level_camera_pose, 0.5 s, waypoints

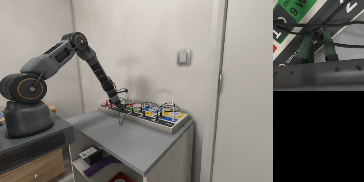R -131 290 905, 41 91 10, 24 0 -97, 22. Base. Camera 1140, -1 18 98, 100 3 0
R467573476541591510524500403022 B500500500

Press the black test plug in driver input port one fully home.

R465553482538591518540501408025
